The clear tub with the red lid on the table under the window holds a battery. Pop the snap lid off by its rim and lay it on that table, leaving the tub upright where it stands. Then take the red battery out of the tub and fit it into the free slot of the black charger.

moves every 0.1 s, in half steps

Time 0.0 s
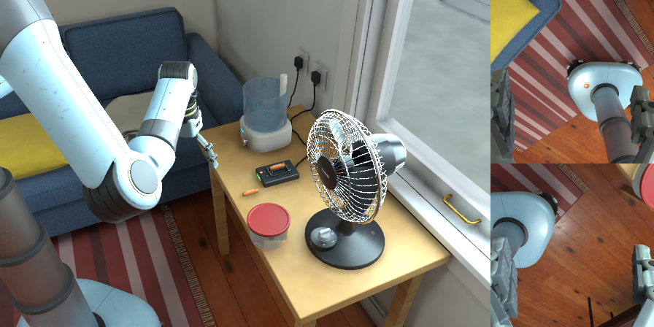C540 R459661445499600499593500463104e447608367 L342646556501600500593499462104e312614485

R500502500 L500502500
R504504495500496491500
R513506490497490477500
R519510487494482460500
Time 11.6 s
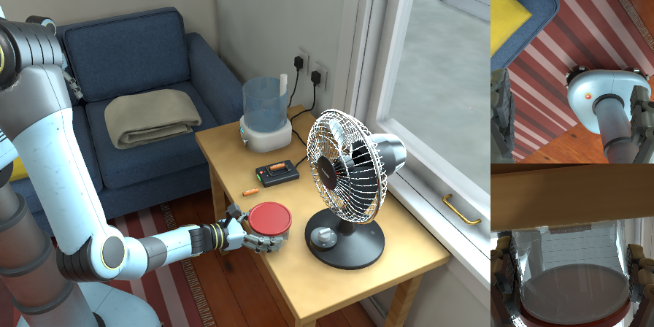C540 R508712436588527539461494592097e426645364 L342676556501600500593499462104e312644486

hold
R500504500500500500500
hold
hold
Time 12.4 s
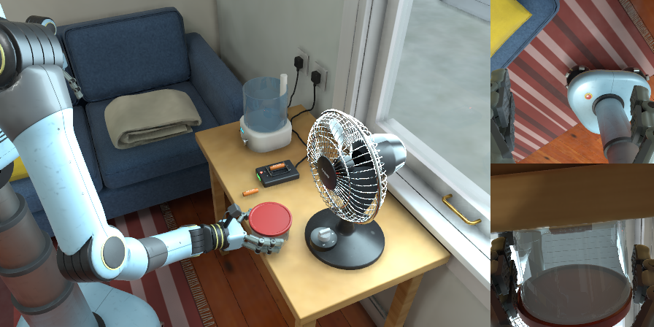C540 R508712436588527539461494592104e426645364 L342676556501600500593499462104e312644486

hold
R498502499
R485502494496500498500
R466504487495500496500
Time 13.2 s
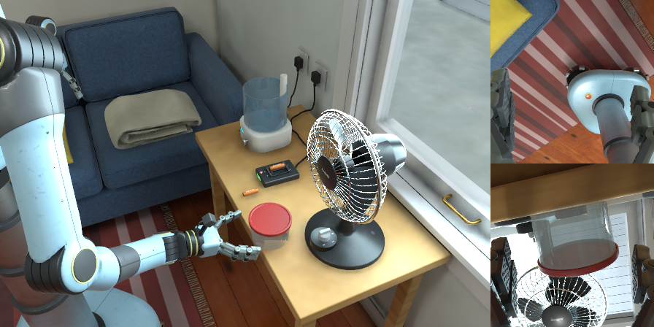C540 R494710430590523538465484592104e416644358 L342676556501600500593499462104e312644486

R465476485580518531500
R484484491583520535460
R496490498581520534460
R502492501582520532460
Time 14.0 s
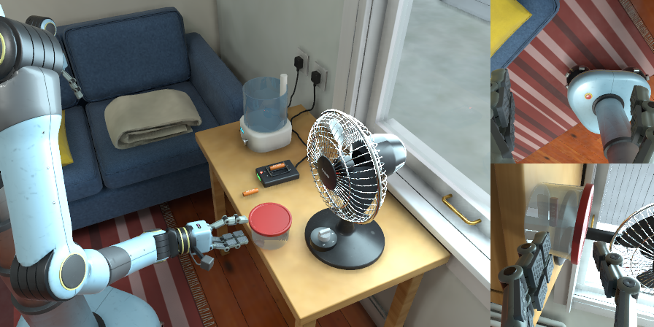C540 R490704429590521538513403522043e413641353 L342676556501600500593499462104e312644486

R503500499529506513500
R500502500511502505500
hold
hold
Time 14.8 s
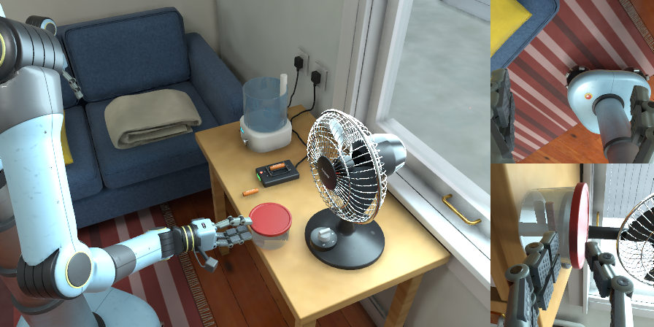C540 R493704430590521538519402508027e415641354 L342676556501600500593499462104e312644486

R510502507
hold
hold
R501504498500500500473
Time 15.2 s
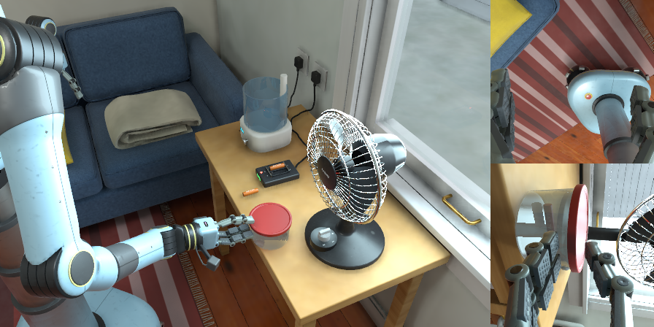C540 R494704431590521538519402508027e416642355 L342676556501600500593499462104e312644486

hold
R500502500
hold
hold
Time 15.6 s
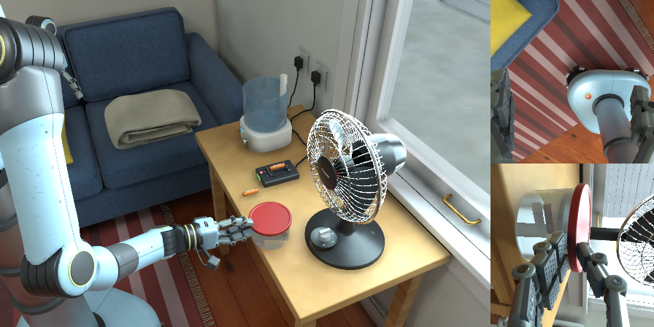C540 R494704431590521538519402508010e416642355 L342676556501600500593499462104e312644486

hold
R498500499
R498478499502500496500
R501456498503500493500
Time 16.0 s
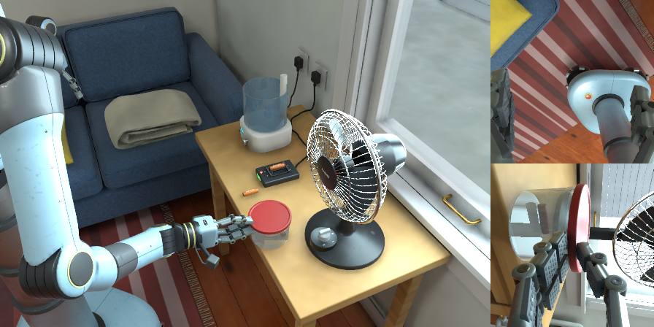C540 R493701431590519538518402508010e416641354 L342676556501600500593499462104e312644486

R501446498504500491500
R500450500504500491500
R500470500503500493500
R500490500
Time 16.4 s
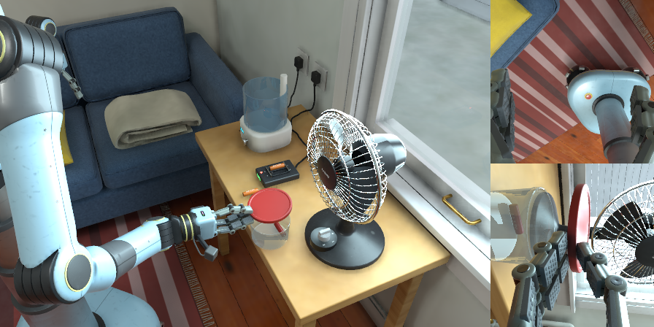C540 R493692431591514539513401506010e417638350 L342676556501600500593499462104e312644486

hold
hold
R518502479500512500500
R537502455499524502500
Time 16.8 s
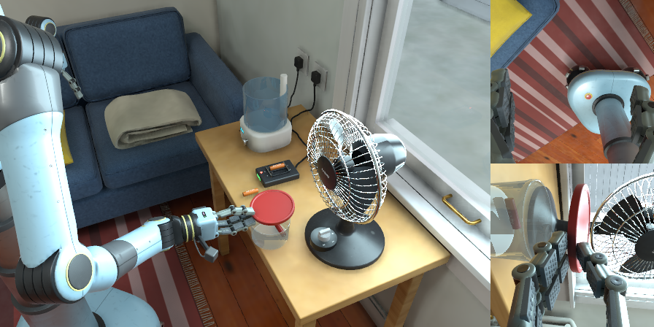C540 R496692428593514534513401505010e418638350 L342676556501600500593499462104e312644486

R556502433499536502500
R567504418501546503500
R572504412500552504500
R569510414499552506500
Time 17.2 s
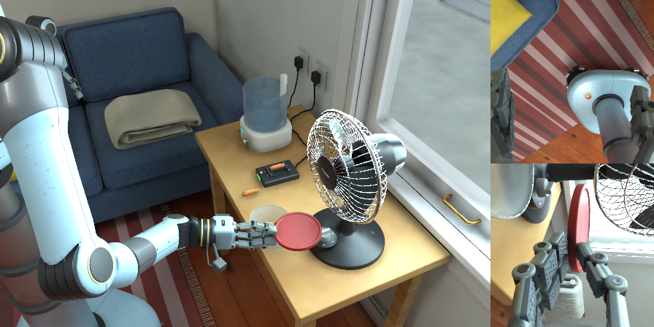C540 R510692411599516503516401500010e426637351 L342676556501600500593499462104e312644486

R556534428499542508500
R541560448501530513500
R522580470502518516500
R507586488503508519500
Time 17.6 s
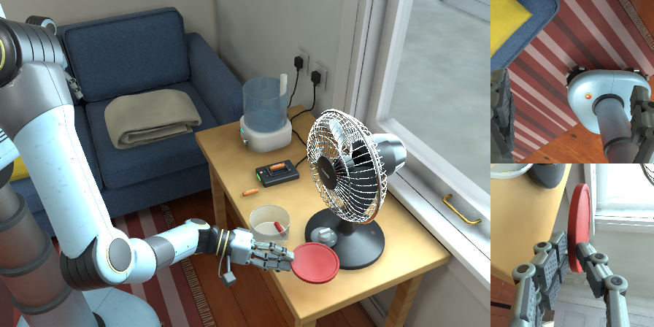C540 R517704402596525485525403496010e432640357 L342676556501600500593499462104e312644486

R501578498504502521500
R500560500505500524500
R503538499505500528500
R505520498505500533510
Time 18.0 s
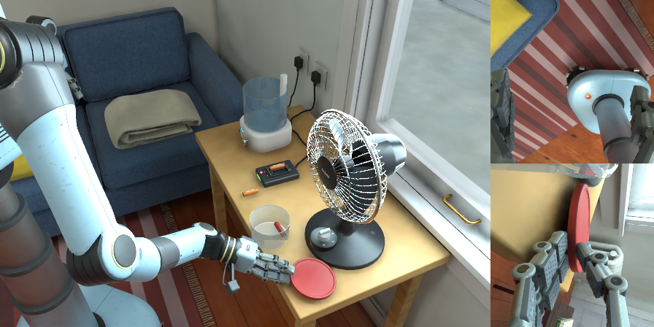C540 R518715402590542485541409493010e433641360 L342676556501600500593499462104e312644486

R507508499506500540508
R506506496508500547500
R505502498509500550500
R501496498509500548510
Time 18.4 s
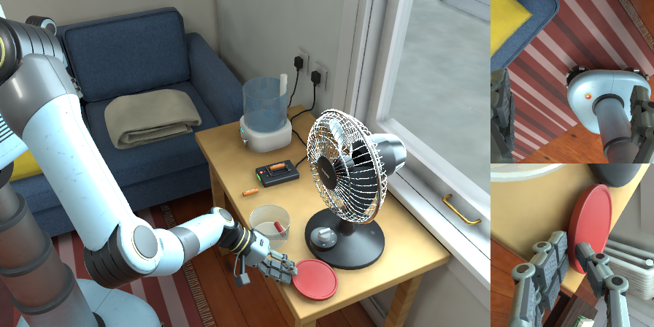C540 R518715402572568488567427489014e445631353 L342676556501600500593499462104e312644486

R496480500507500538500
R490464502505500524500
R490472502501500512500
hold
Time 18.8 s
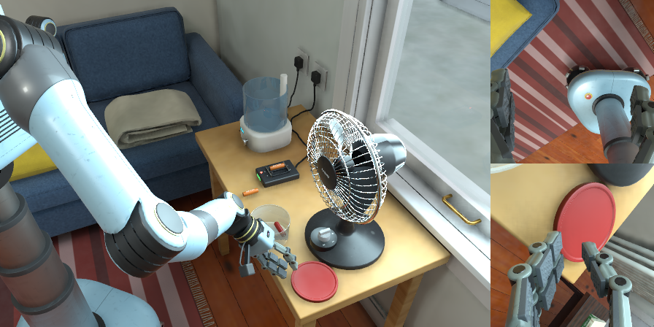C540 R516709402562578490577438488021e458617349 L342676556501600500593499462104e312644486

R500502500
hold
hold
hold
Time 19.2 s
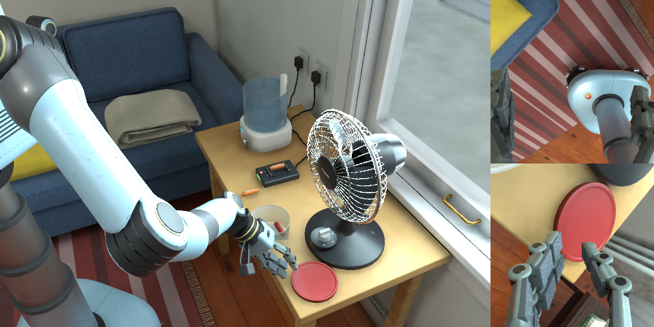C540 R516709402561578490577438488021e458617350 L342676556501600500593499462104e312644486

hold
hold
hold
R500500500
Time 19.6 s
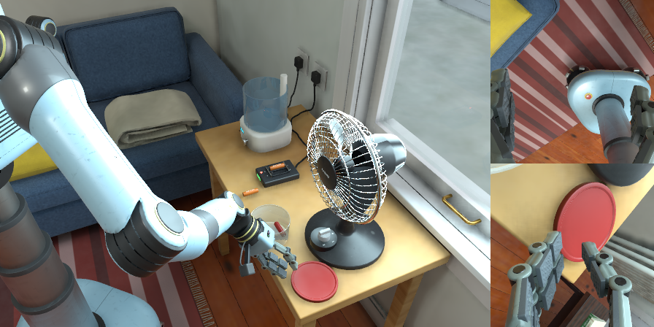C540 R516709402561578490577438488021e458617350 L342676556501600500593499462104e312644486

hold
hold
hold
R499492506514516502479
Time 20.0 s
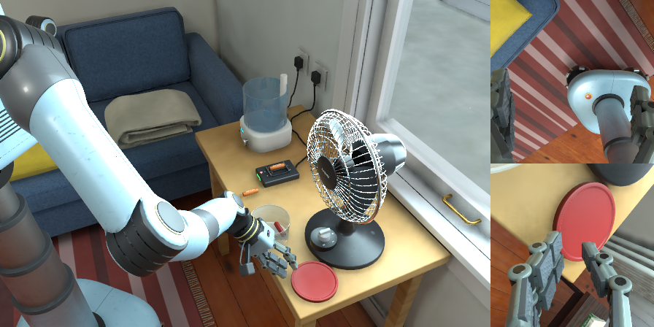C540 R516709402561578490577438488021e458617349 L342676556501600500593499462104e312644486

R499478513530534502500
R498464519544552504500
R497458523553564504500
R495456526557570505500
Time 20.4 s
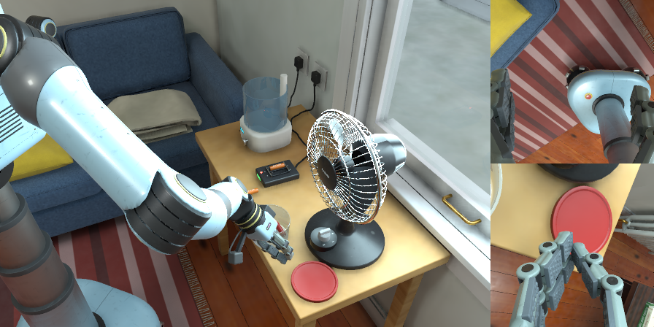C540 R516701406556583494564452440000e468605350 L342676556501600500593499462104e312644486

R493462530557572505500
R491472535556574507500
R490482542555574509500
R489492545552574510500
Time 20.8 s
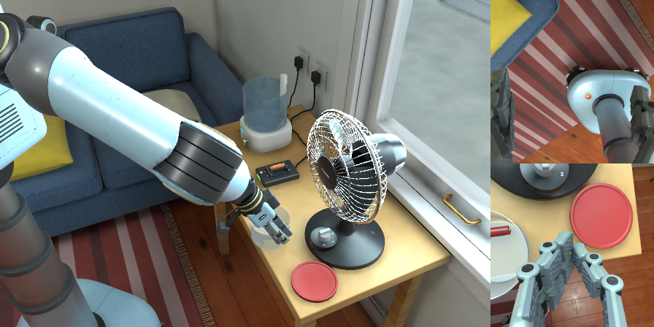C540 R513694413549587500523487404000e479590357 L342676556501600500593499462104e312644486

R488500547552576512500
R486506551552576512500
R488508552549576513500
R488510552546576514500
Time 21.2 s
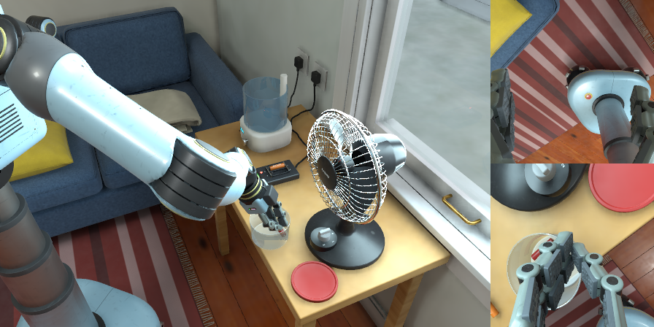C540 R511695423542590505468521408000e477596357 L342676556501600500593499462104e312644486

R488510552546576516500
R486512551545576518500
R488514547542574519500
R489512539535562515500
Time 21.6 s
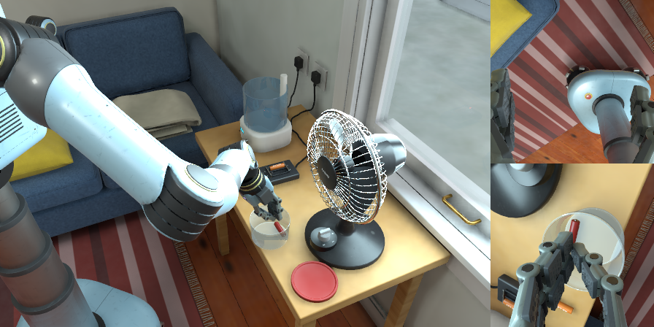C540 R508697433535593512423536447000e472608358 L342676556501600500593499462104e312644486

R492508529526544511500
R495506515515524505500
hold
hold
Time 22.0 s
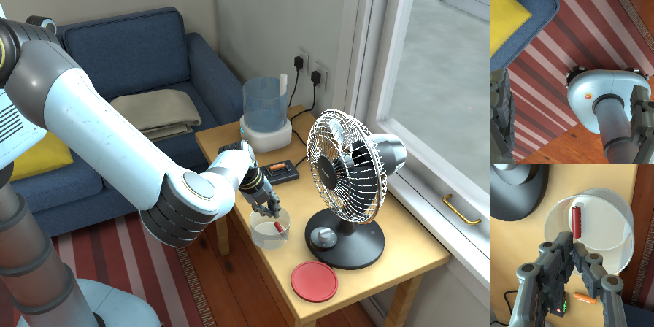C540 R507697436534593515415538464000e470611358 L342676556501600500593499462104e312644486

hold
R503522503
R506544507502498496500
R511562509502498495500
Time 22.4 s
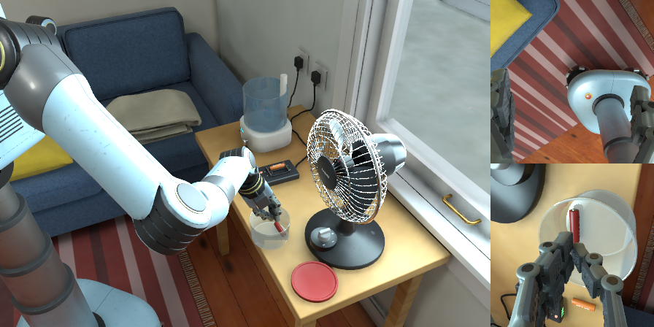C540 R508703437535592516416539463000e466617359 L342676556501600500593499462104e312644486

R514564508501498494500
R512558507
R508548506
R507534505
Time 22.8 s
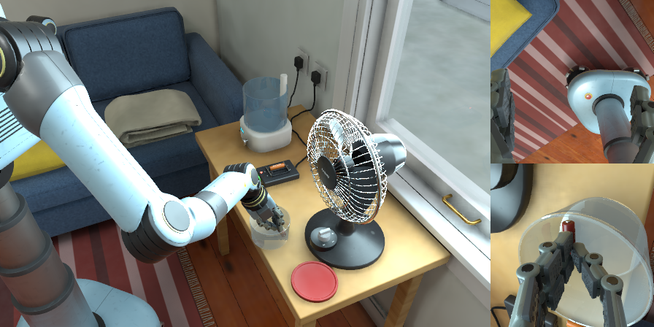C540 R511714438537591516417541463000e458629364 L342676556501600500593499462104e312644486

R504524502
R502512501
R496506498499500502500
R482502492490500522500
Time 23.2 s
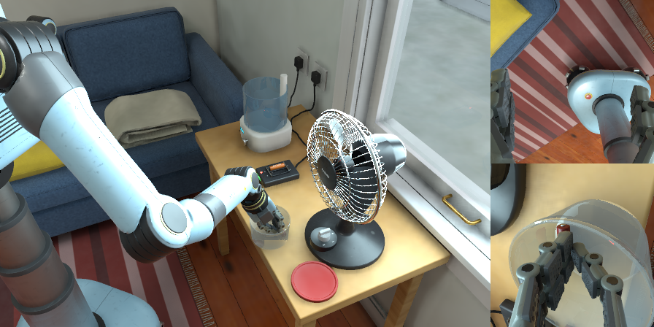C540 R510716438536592515416539462000e456632366 L342676556501600500593499462104e312644486

R464500482480500546500
R462486483474500559500
R470468489475500557521
R488452497486500537500
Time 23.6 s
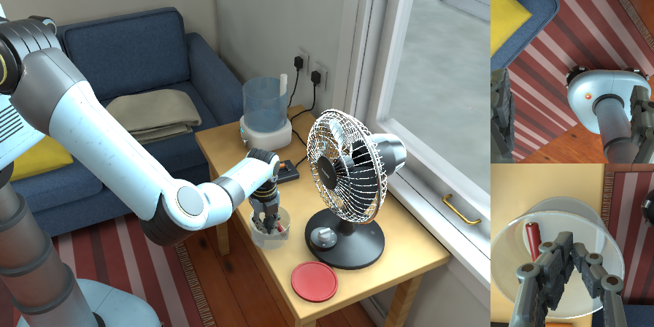C540 R504711435500600499409500459001e463629372 L342676556501600500593499462104e312644486

R505444504494500515500
R512442518489500495500
R511450529484500486500
R507470525488500488500
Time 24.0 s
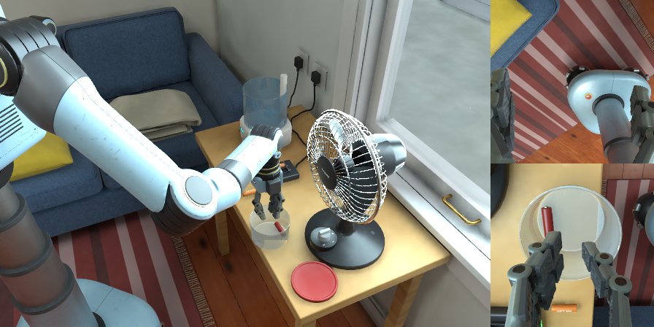C540 R506700439503600492409500459021e467626375 L342676556501600500593499462104e312644485

hold
hold
R500502500
R502504501501500498479
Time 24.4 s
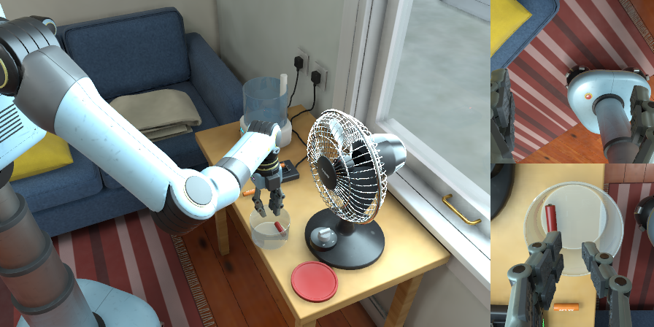C540 R506699440504599491409500459021e467627377 L342676556501600500593499462104e312644486

R506514496509500489500
R510526491520500478500
R515538491529498469500
R518546493531496464500
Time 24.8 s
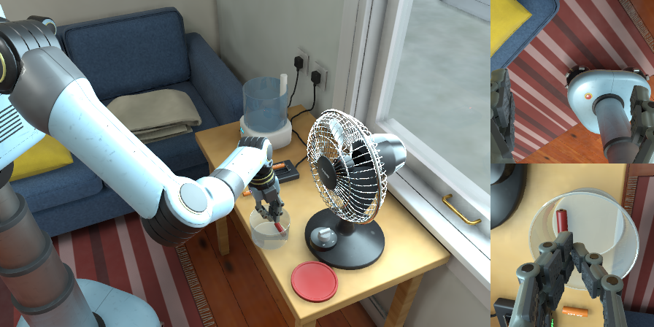C540 R509705438521598505411521460000e466625369 L342676556501600500593499462104e312644486

R519552497526498466500
R514554502517498471500
R509544504510500483500
R505530504
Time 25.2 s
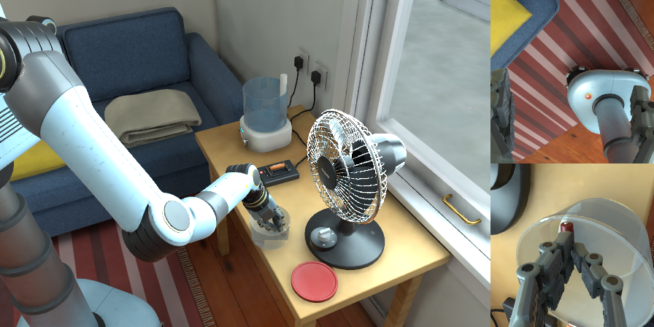C540 R511714439536592516416540463000e457630365 L342676556501600500593499462104e312644486

R503516503501500498500
hold
hold
hold
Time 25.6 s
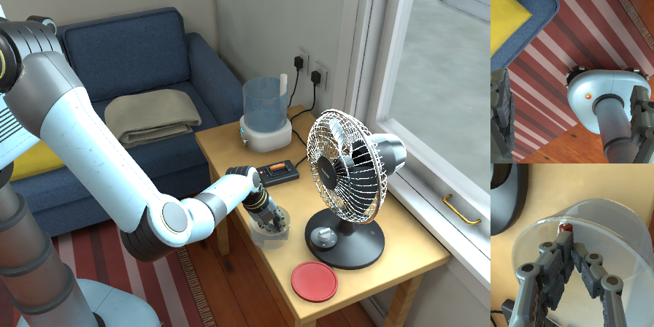C540 R511716439537592516416540463000e456632366 L342676556501600500593499462104e312644486

R503500499502500496500
R504498500503500493500
R505502502
R504506502
